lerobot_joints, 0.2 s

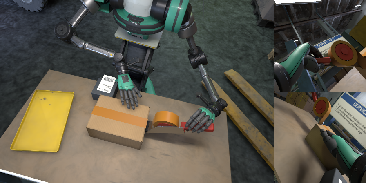R joints 64 28 -91 116 6 -58 68, 429 103 77, 28 20 -94, 75 56 34, 30, tips 56 104 74, 27 143 97, 4 154 102, -17 145 98, -40 123 85. L joints 8 36 21 83 139 -55 -98, 549 405 211, 81 -48 -34, -25 24 -94, 17, tips 12 -26 125, 21 -55 124, 4 -60 125, -12 -54 119, -28 -60 109. Torso joints 255. Base. Camera 906 240 875, -55 -12 -83, -32 94 8
{"right_j1.pos": 64.4, "right_j2.pos": 28.5, "right_j3.pos": -90.7, "right_j4.pos": 116.3, "right_j5.pos": 6.4, "right_j6.pos": -57.9, "right_j7.pos": 68.3, "right_grip.pos": 31, "right_thumb_x.pos": 55.7, "right_thumb_y.pos": 103.7, "right_thumb_z.pos": 73.9, "right_index_x.pos": 27.1, "right_index_y.pos": 143.2, "right_index_z.pos": 97.3, "right_middle_x.pos": 3.9, "right_middle_y.pos": 153.9, "right_middle_z.pos": 101.6, "right_ring_x.pos": -17.5, "right_ring_y.pos": 144.5, "right_ring_z.pos": 97.6, "right_little_x.pos": -40.2, "right_little_y.pos": 122.5, "right_little_z.pos": 85.4, "left_j1.pos": 7.6, "left_j2.pos": 35.7, "left_j3.pos": 21.3, "left_j4.pos": 82.8, "left_j5.pos": 138.7, "left_j6.pos": -54.8, "left_j7.pos": -98.0, "left_grip.pos": 18, "left_thumb_x.pos": 11.6, "left_thumb_y.pos": -25.6, "left_thumb_z.pos": 124.8, "left_index_x.pos": 20.9, "left_index_y.pos": -55.4, "left_index_z.pos": 124.1, "left_middle_x.pos": 3.5, "left_middle_y.pos": -59.8, "left_middle_z.pos": 124.7, "left_ring_x.pos": -12.3, "left_ring_y.pos": -54.3, "left_ring_z.pos": 118.9, "left_little_x.pos": -28.0, "left_little_y.pos": -59.5, "left_little_z.pos": 108.5, "t1.pos": 255.1, "forward.pos": 0.0, "left.pos": 0.0, "turn_left.pos": 0.0}

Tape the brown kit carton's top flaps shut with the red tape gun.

{"right_j1.pos": 65.1, "right_j2.pos": 28.2, "right_j3.pos": -91.0, "right_j4.pos": 115.7, "right_j5.pos": 9.0, "right_j6.pos": -58.0, "right_j7.pos": 67.1, "right_grip.pos": 15, "right_thumb_x.pos": 55.7, "right_thumb_y.pos": 103.4, "right_thumb_z.pos": 73.9, "right_index_x.pos": 27.2, "right_index_y.pos": 140.3, "right_index_z.pos": 100.6, "right_middle_x.pos": 6.1, "right_middle_y.pos": 147.3, "right_middle_z.pos": 108.7, "right_ring_x.pos": -17.6, "right_ring_y.pos": 142.5, "right_ring_z.pos": 100.0, "right_little_x.pos": -40.3, "right_little_y.pos": 122.5, "right_little_z.pos": 85.4, "left_j1.pos": 8.4, "left_j2.pos": 35.6, "left_j3.pos": 21.3, "left_j4.pos": 81.8, "left_j5.pos": 139.0, "left_j6.pos": -56.2, "left_j7.pos": -98.5, "left_grip.pos": 2, "left_thumb_x.pos": 28.0, "left_thumb_y.pos": -71.1, "left_thumb_z.pos": 103.8, "left_index_x.pos": 20.5, "left_index_y.pos": -48.8, "left_index_z.pos": 121.6, "left_middle_x.pos": 4.3, "left_middle_y.pos": -48.4, "left_middle_z.pos": 119.4, "left_ring_x.pos": -11.9, "left_ring_y.pos": -52.1, "left_ring_z.pos": 117.8, "left_little_x.pos": -28.9, "left_little_y.pos": -55.0, "left_little_z.pos": 107.6, "t1.pos": 255.0, "forward.pos": 0.0, "left.pos": 0.0, "turn_left.pos": 0.0}
